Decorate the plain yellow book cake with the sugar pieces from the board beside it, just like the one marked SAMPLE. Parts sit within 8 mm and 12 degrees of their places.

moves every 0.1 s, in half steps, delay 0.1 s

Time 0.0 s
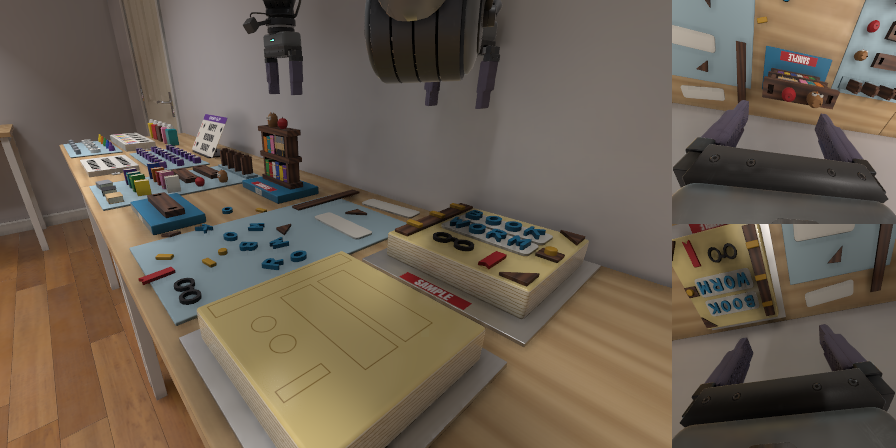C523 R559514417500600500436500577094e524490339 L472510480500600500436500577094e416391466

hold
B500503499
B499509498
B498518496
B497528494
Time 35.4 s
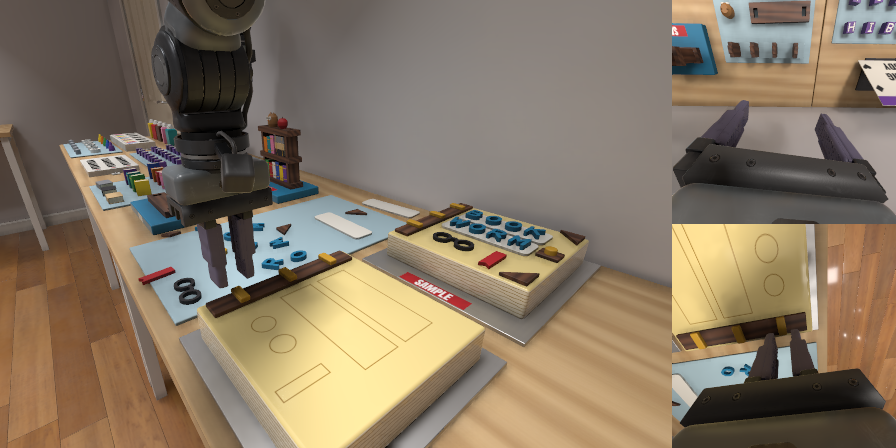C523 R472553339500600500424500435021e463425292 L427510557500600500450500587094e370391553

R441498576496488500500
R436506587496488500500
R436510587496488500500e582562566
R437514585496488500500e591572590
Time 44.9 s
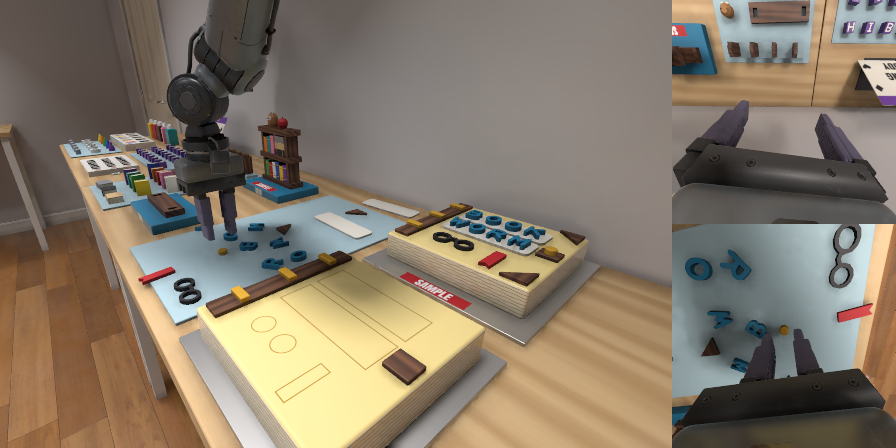C523 R453563385500600500424500435028e494454332 L427510557500600500450500587094e370391553

hold
R502526501
R500548500
R498542499
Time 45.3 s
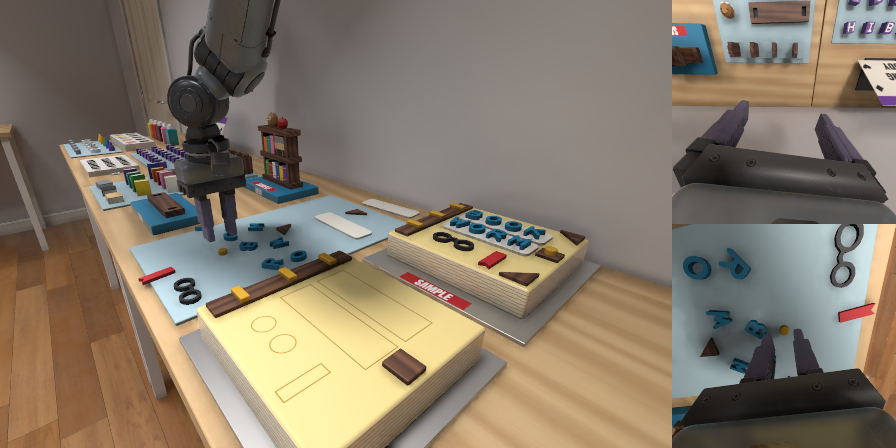C523 R454567385500600500424500435028e493457333 L427510557500600500450500587094e370391553

R500524500500500500484
R501510498
R500504500
hold
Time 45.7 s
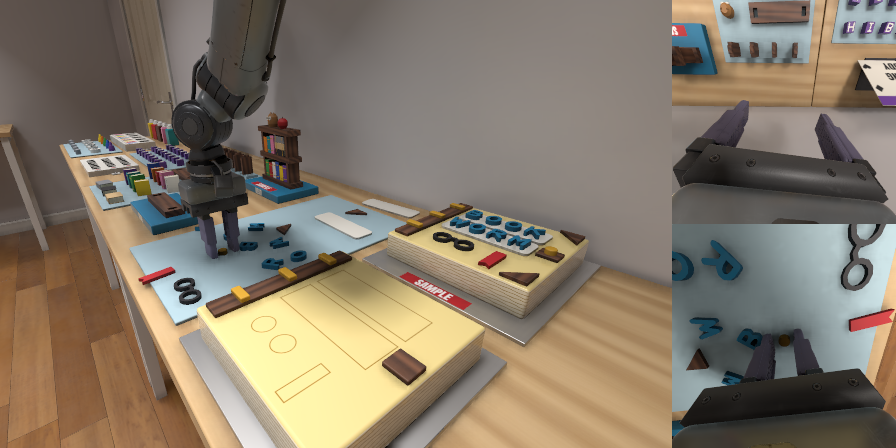C523 R453572385500600500424500435028e493458334 L427510557500600500450500587094e370391553

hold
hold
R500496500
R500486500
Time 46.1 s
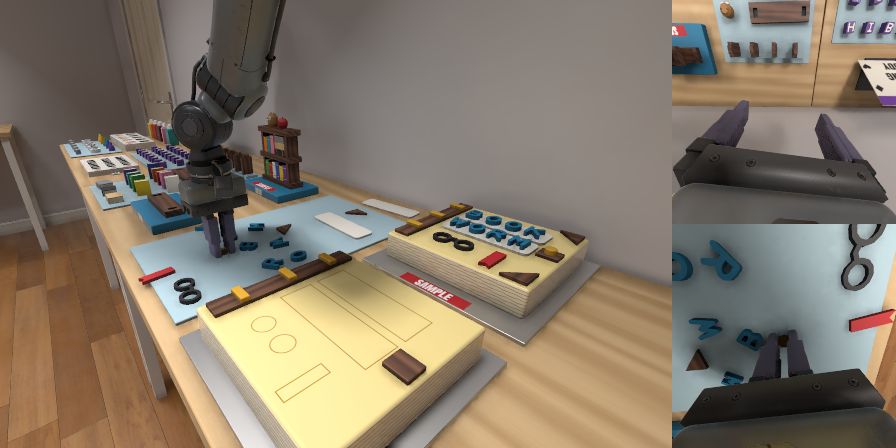C523 R453572385500600500424500435015e493459334 L427510557500600500450500587094e370391553

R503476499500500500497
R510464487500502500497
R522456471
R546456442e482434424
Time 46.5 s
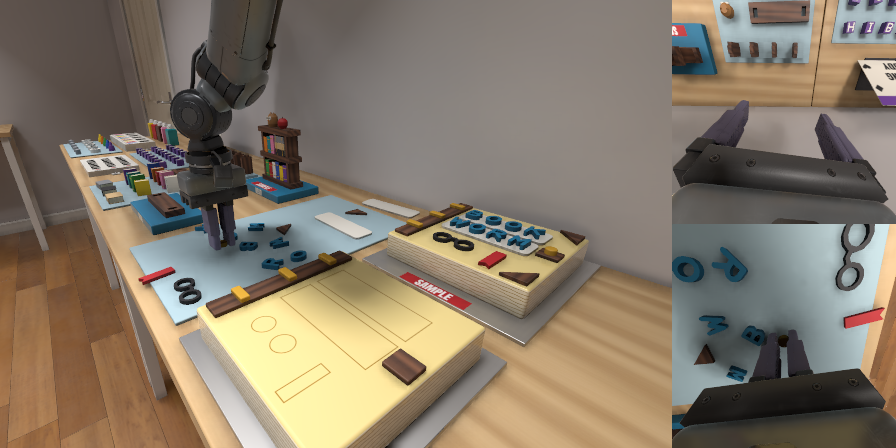C523 R455565383500600500424500435015e492453328 L427510557500600500450500587094e370391553

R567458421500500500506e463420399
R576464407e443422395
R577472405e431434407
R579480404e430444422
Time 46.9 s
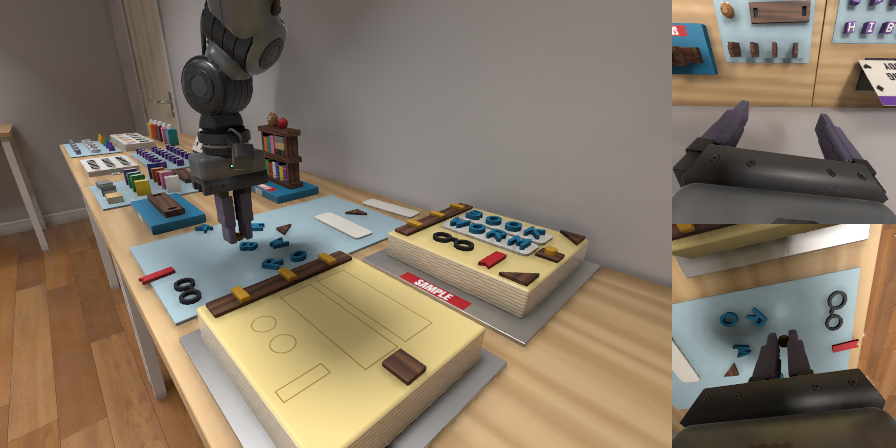C523 R467558368500600500424500435015e485440311 L427510557500600500450500587094e370392553

R579484404
R579486404
R580488402
R580492402
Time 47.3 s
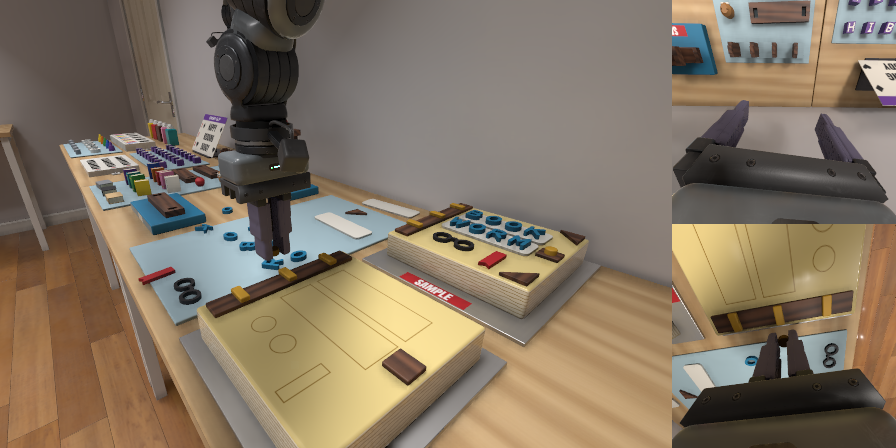C523 R485553347500600500424500435015e471429297 L427510557500600500450500587094e370391553

R579492404
R579494404
R579498404
R573502413
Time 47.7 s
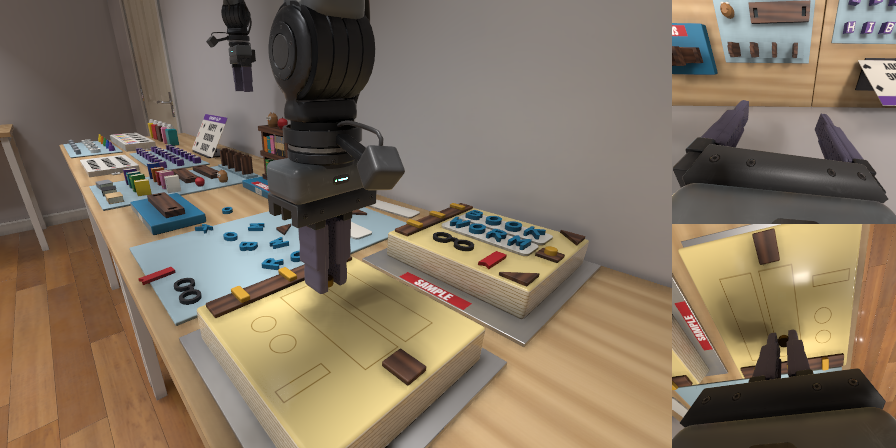C523 R505552323500600500424500435015e466426293 L427510557500600500450500587094e370391553

R563504425
R545506446
R526506468
R513504486
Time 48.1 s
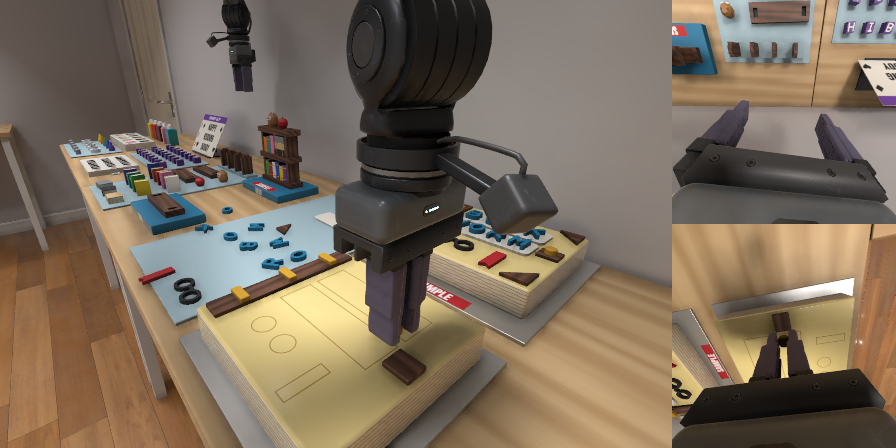C523 R517552309500600500424500435015e469427295 L427510557500600500450500587094e370391553

hold
hold
hold
R497518501
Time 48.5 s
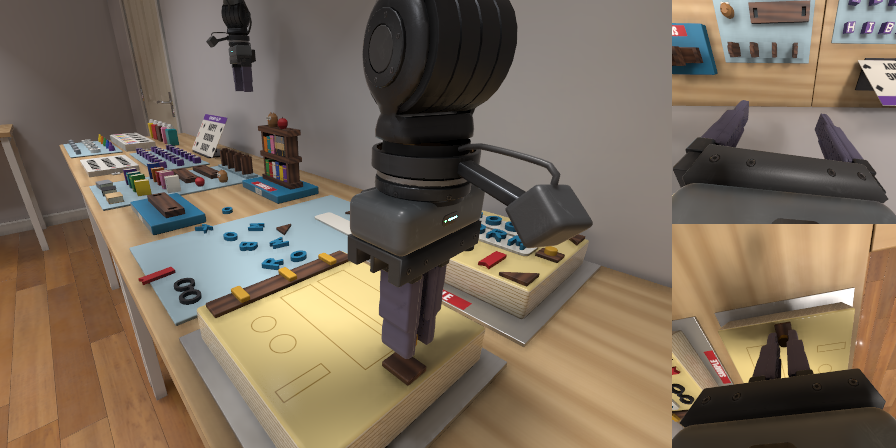C523 R518553308500600500424500435015e469428296 L427510557500600500450500587094e370391553

R497532501
R499530502
R500518500500500500510
R500508500
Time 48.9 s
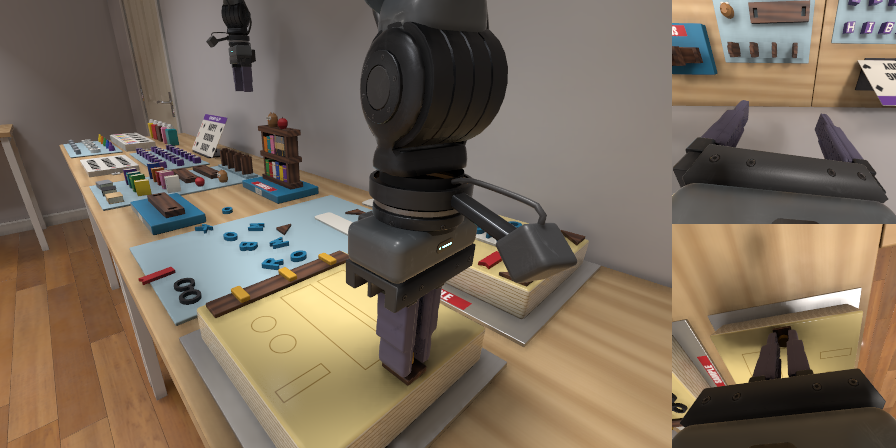C523 R518559308500600500424500435015e472430298 L427510557500600500450500587094e370391553

hold
hold
R500498500
R500486500
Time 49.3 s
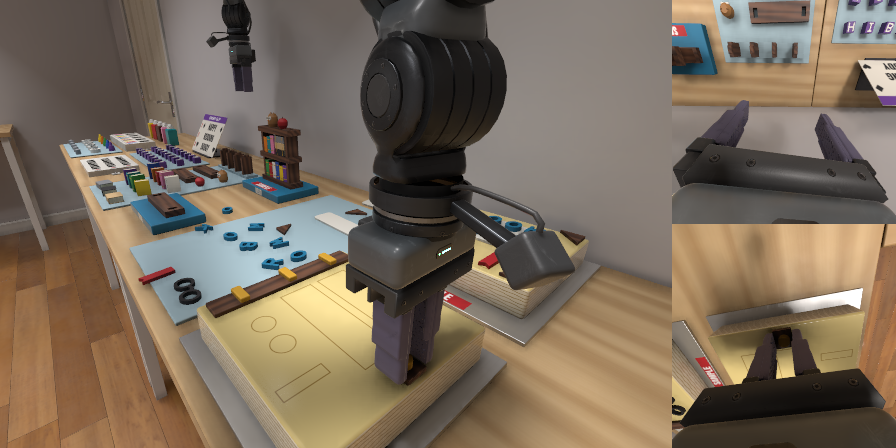C523 R518559308500600500424500435025e473430298 L427510557500600500450500587094e370391553

R500476504
R503472521500498500500
R507474547500498500534
R512478578
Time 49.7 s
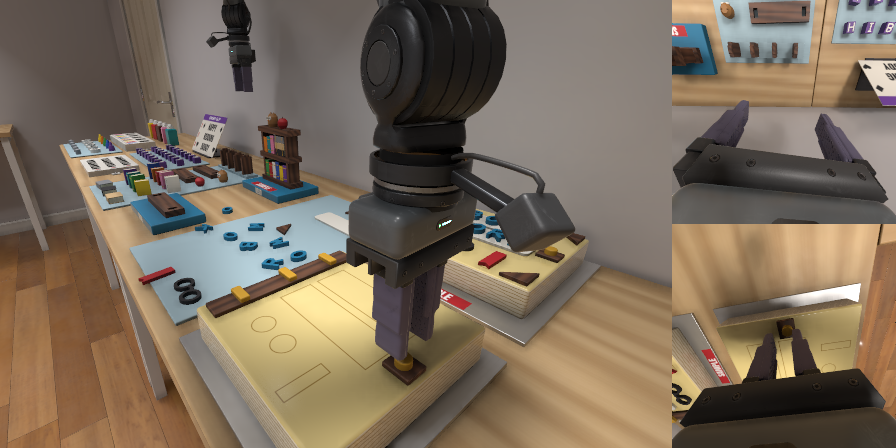C523 R519553313500600500424500435025e471429297 L427510557500600500450500587094e370391553

R513484605500498500500
R516490618e545510532
R516494619e554512545
R518496618500498500500e554512549
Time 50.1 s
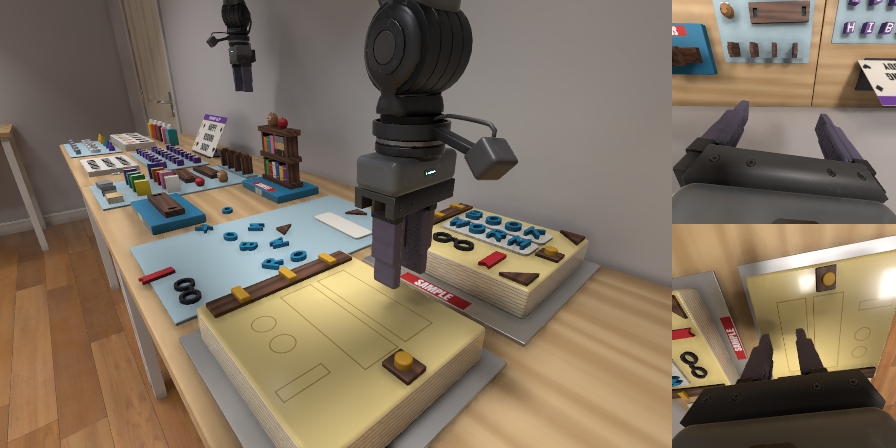C523 R522550338501600500425500434049e479430303 L427510557500600500450500587094e370391553

R515502617e556516556
R516502618502498501500e559514567
R517504620502496501500e555518572
R516508618e554522580
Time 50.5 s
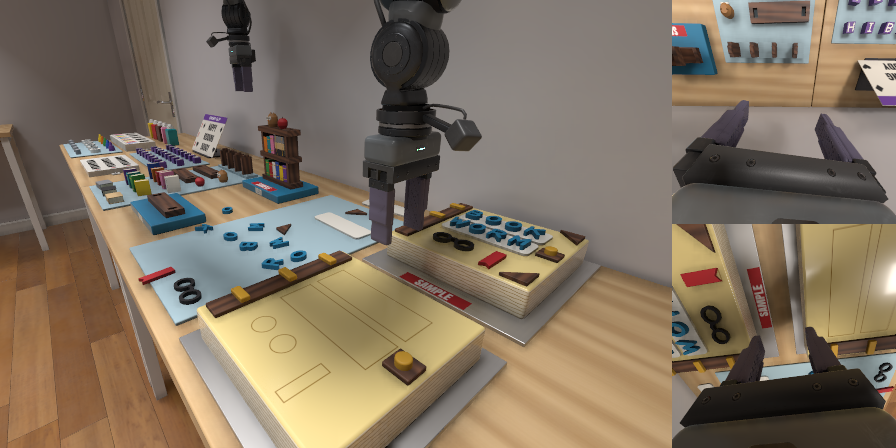C523 R525551361500600500426500433059e489433314 L427510557500600500450500587094e370391553

R515512617
R518510618500498500500
R515512617
R515514617500498500500
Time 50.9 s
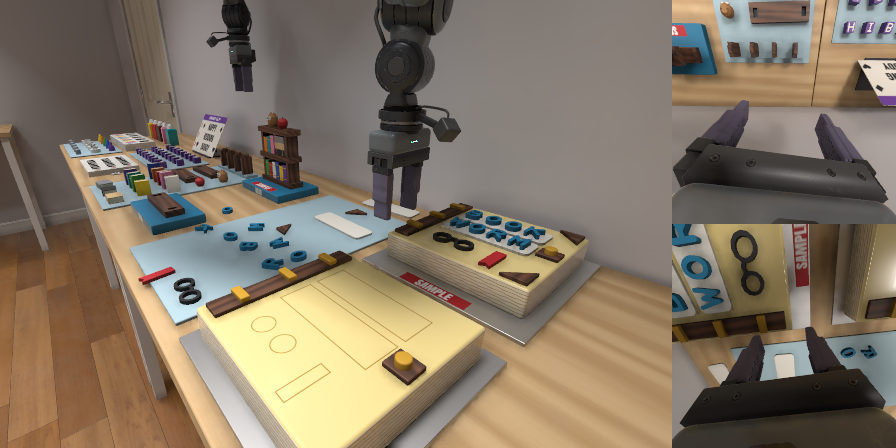C523 R529553390500600500427500432059e501439338 L427510557500600500450500587094e370391553

R515516617
R518518618501496498500
R516520618
R515522615500498500500e501524623
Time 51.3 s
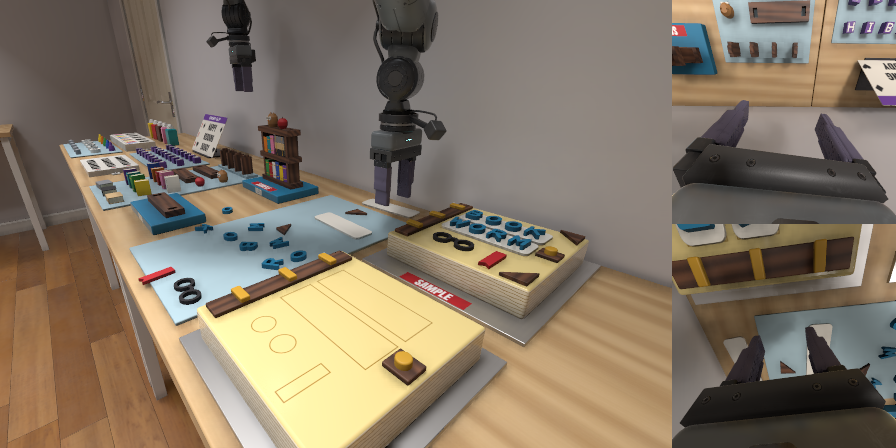C523 R532558416500600500429500430059e505446362 L427510557500600500450500587094e370391553

R516524613500498500500
R516522604
R512524589
R508520563
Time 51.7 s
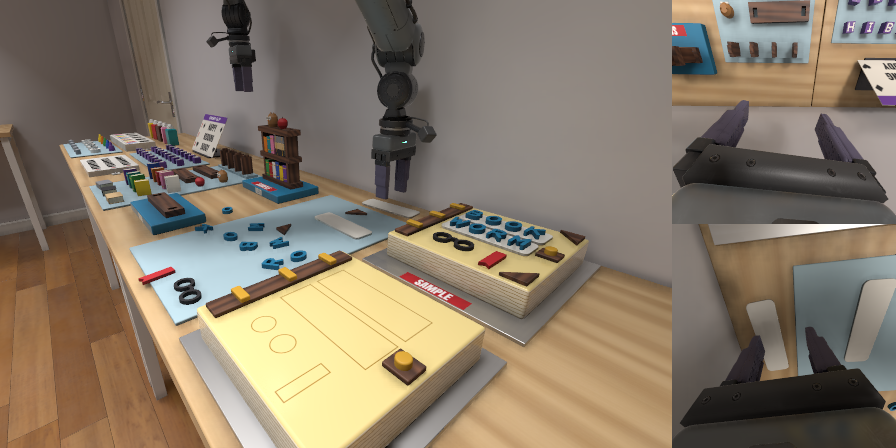C523 R535562437499600500429500429059e502450383 L427510557500600500450500587094e370391553

R507512538501498498500
R505506513
hold
hold
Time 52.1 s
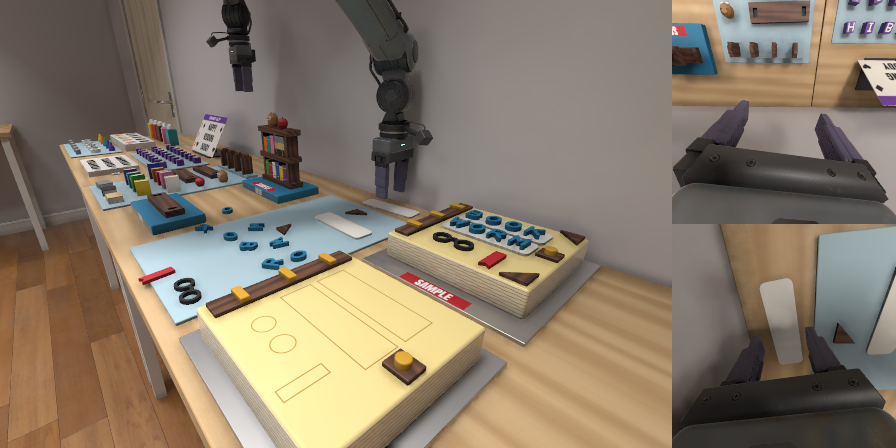C523 R536565444500600501430500429059e497454396 L427510557500600500450500587094e370391553

R502500501
hold
R500500500
R501504498
R501524498
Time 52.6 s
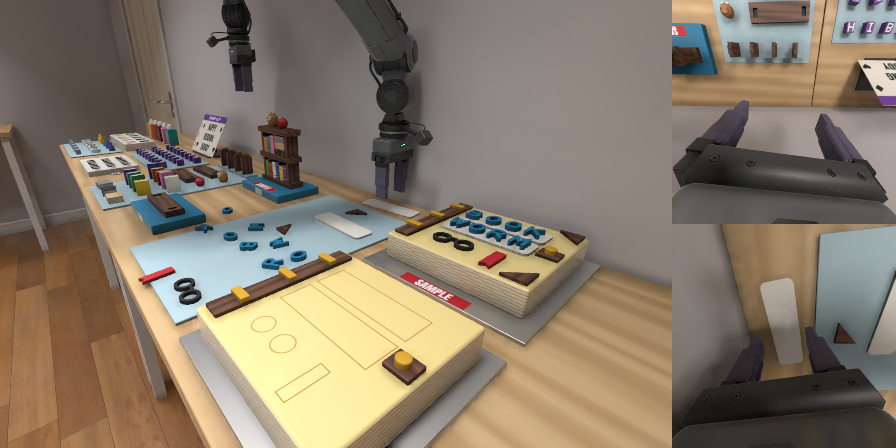C523 R536565444500600501430501429059e497454396 L427510557500600500450500587094e370391553

R497544501
R496542500
R500526500500500500484
R503510499
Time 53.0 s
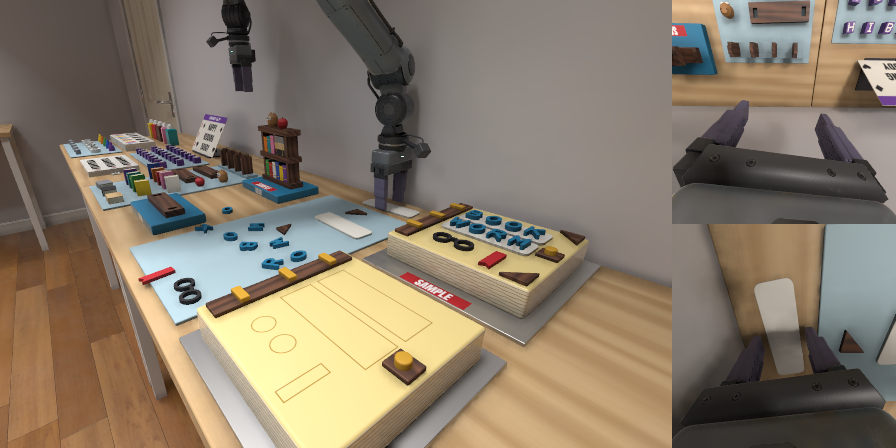C523 R535572444500600501430500429059e492459401 L427510557500600500450500587094e370391553

hold
hold
hold
R500500500
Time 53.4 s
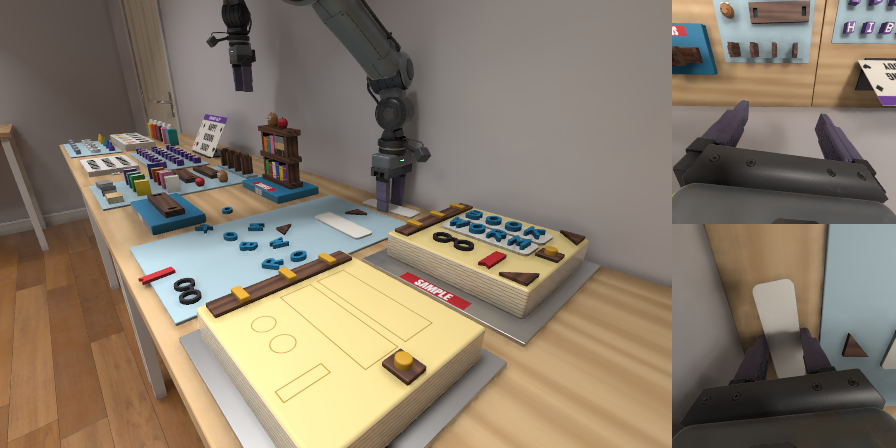C523 R536573444500600501430500429046e490461403 L427510557500600500450500587094e370391553

R500498500
R500488500500500500497
R501474498500500500497
R500460487498500499497
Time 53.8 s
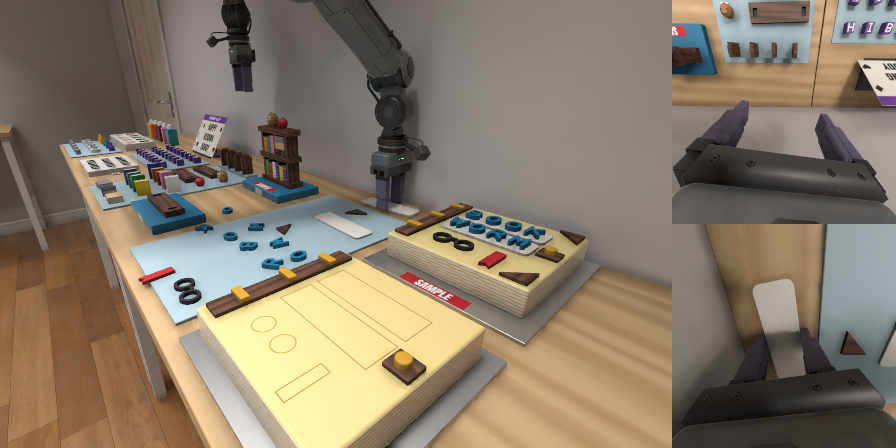C523 R536570444500600501430500429046e493458400 L427510557500600500450500587094e370391553

R494452469500502500497
R488448435500502500497
R482448406499502502497e544450371
R476456390499502502497
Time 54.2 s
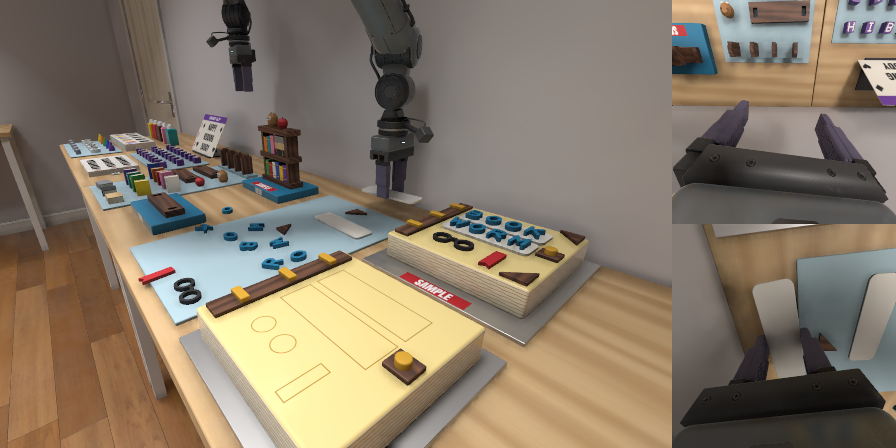C523 R533559431500600500429500430046e504449377 L427510557500600500450500587094e370392553

R474466385500504500497
R471474381502504501497
R472478379501502503497
R474482380499502502497
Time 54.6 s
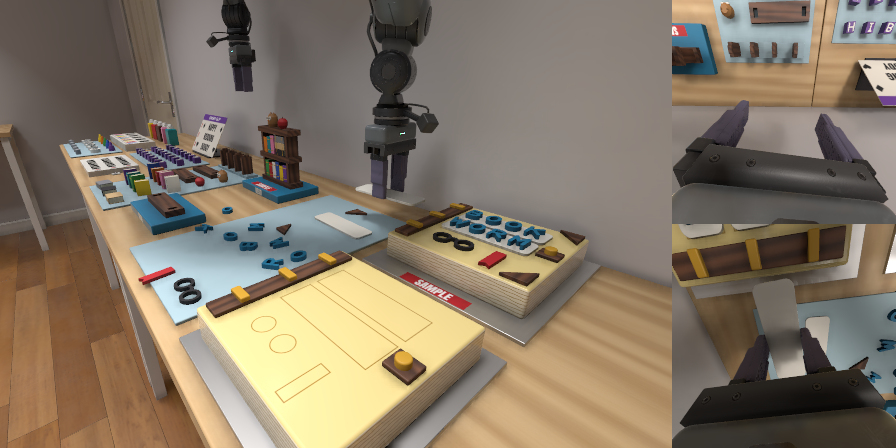C523 R528553405500600500427501432046e504442348 L427510557500600500450500587094e370392553

R474486380499502502497
R473490377499502502497e462472397
R474492378500504500497e455474402
R476494379500504500497e448478408
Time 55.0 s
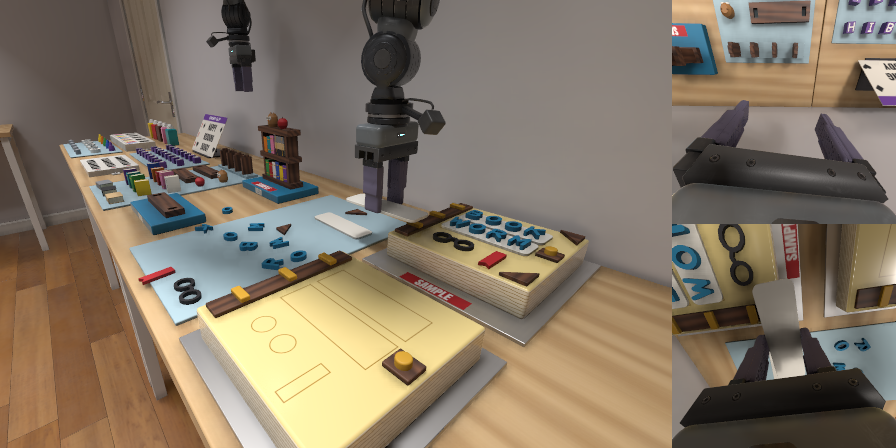C523 R523550381500600500426500433046e498438330 L427510557500600500450500587094e370391553

R474498376499504502497e443480414
R474502378500504500497e439478421
R474506380500502500497
R476512390500502500497
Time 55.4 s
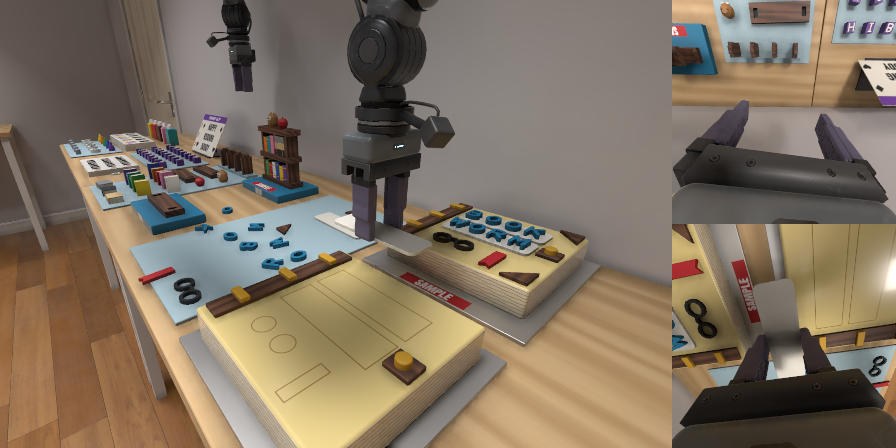C523 R517550351500600500424500435046e482432306 L427510557500600500450500587094e370391553

R479518402500502500497
R485518432500502500500
R494516460
R499510484
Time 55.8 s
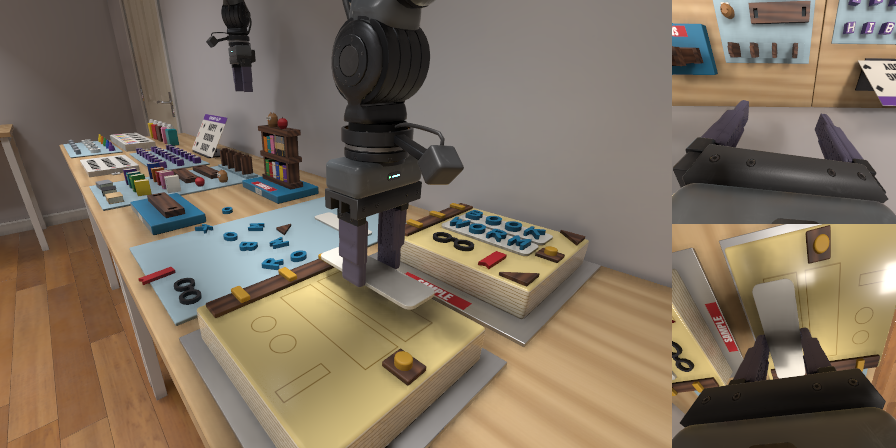C523 R514554335500600500423500436046e476430301 L427510557500600500450500587094e370391553

hold
hold
hold
R498516499
R497532501
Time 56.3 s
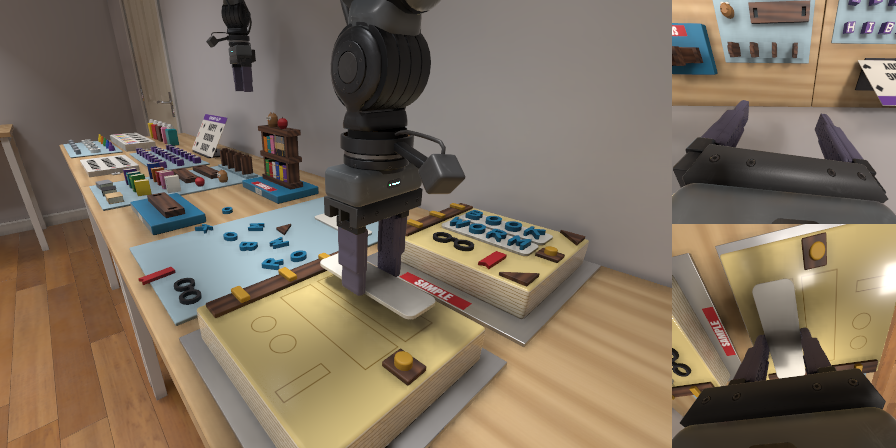C523 R513555334500600500423500436046e475430300 L427510557500600500450500587094e370391553

R497530503
R502516501500500500510
R501508498
hold
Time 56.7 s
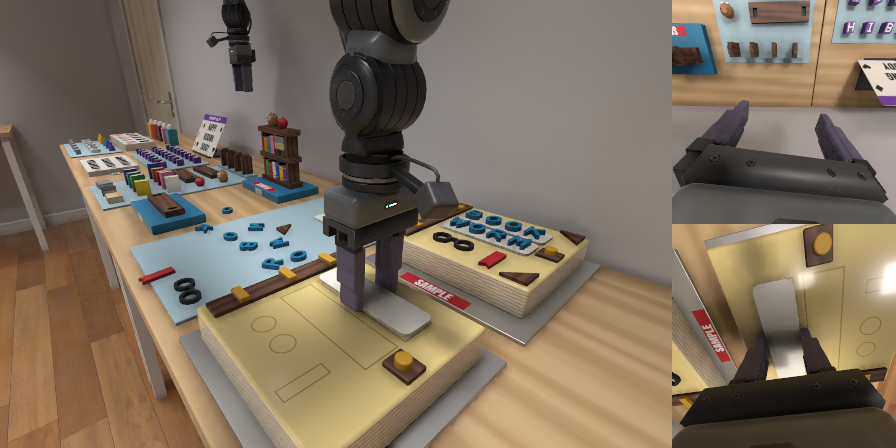C523 R513560334500600500423500436046e478433303 L427510557500600500450500587094e370391553

hold
hold
hold
hold
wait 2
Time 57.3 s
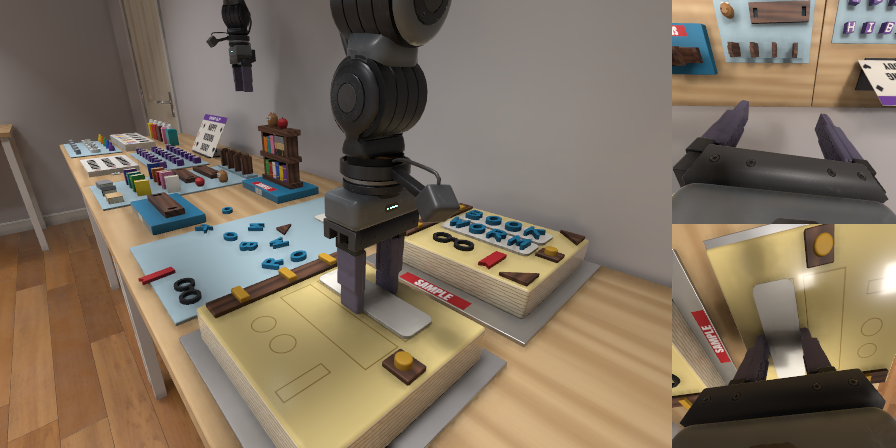C523 R513560334500600500423500436046e478433303 L427510557500600500450500587094e370391553

hold
R502496501
R502486501
R499476502
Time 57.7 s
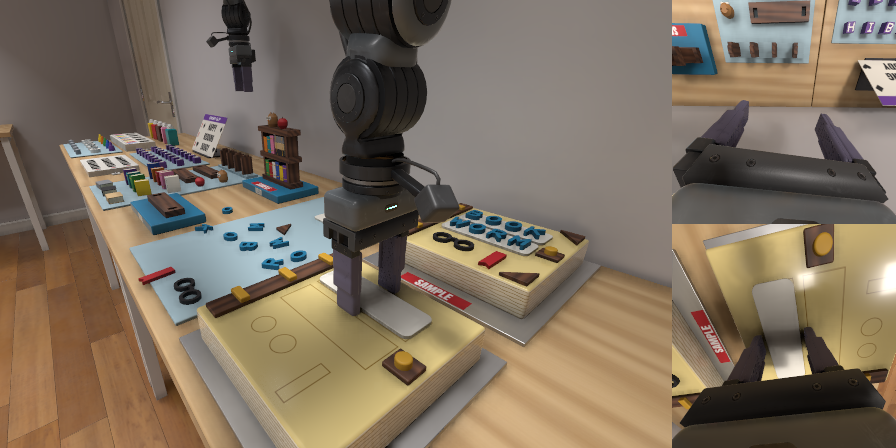C523 R513560334500600500423500436056e478433303 L427510557500600500450500587094e370391553

R498466510
R497462525500500500504
R497468558
R494480585500502500500
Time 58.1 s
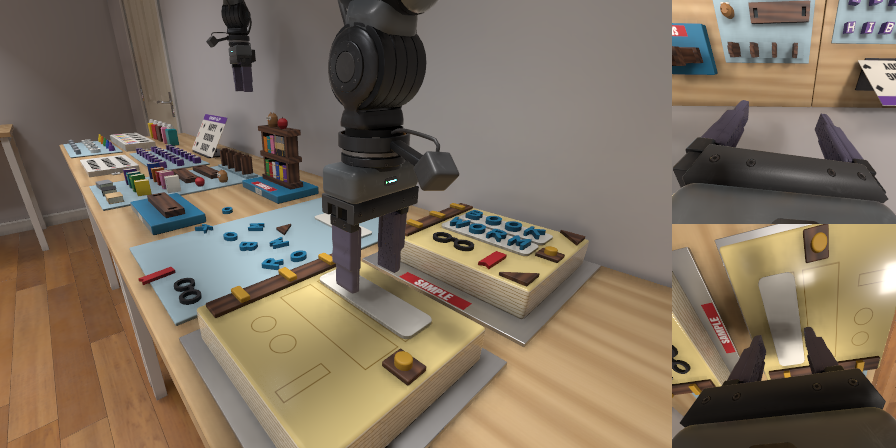C523 R513552338500600500423500436056e476430301 L427510557500600500450500587094e370391553

R493494602
R493504602e552516550
R493512602e556520561
R493514600500502500500e553524566
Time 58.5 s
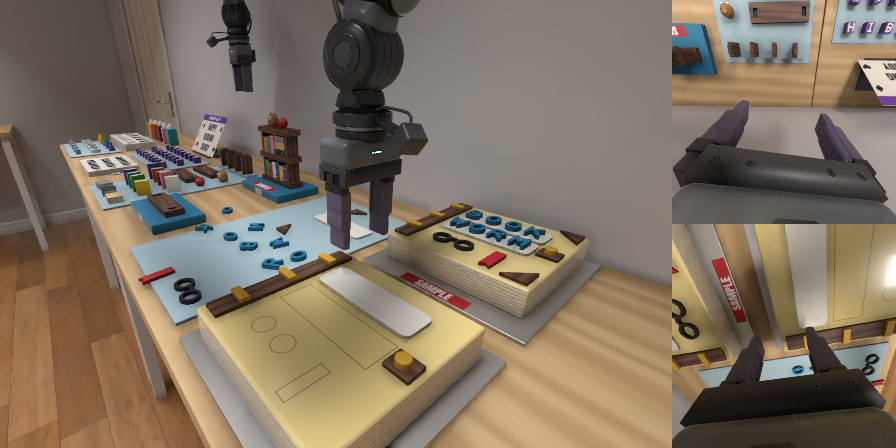C523 R511551357500600500423500437060e484433308 L427510557500600500450500587094e370391553

R492518600e550524569
R492520600
R492522600500502500500
R492522600
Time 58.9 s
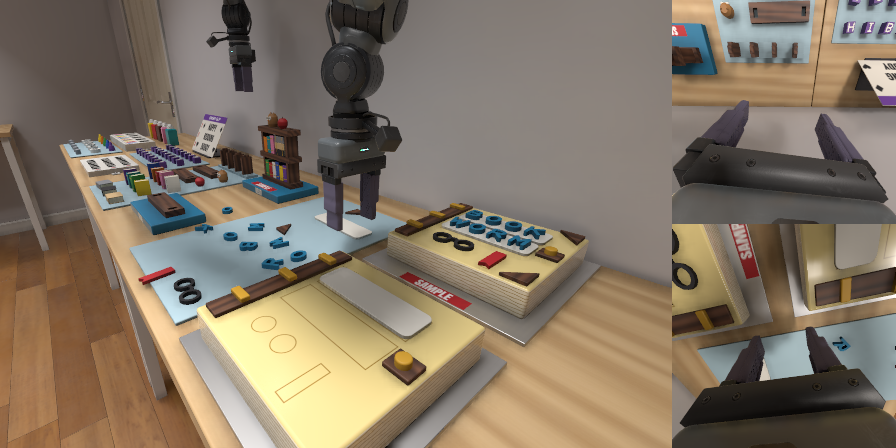C523 R509556382500600500422500438060e497440328 L427510557500600500450500587094e370392553

R492522600
R493522598
R494520590500502500500
R495518579e513520577
